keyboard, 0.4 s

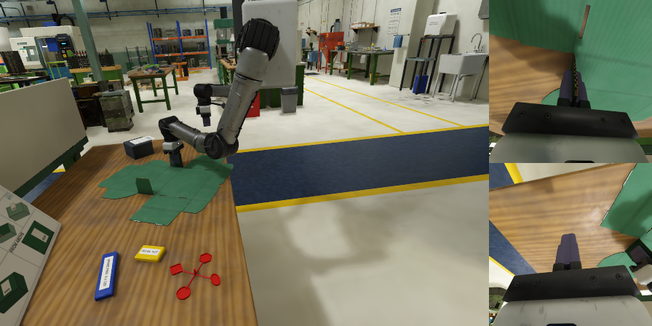R -225 390 1350, 0 100 0, 17 0 -99, 0. L -353 493 1117, 0 100 0, -28 0 -96, 2. Base. Camera 1332, -2 43 90, 100 6 0

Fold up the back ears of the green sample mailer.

L> a33 w13 q16 x2
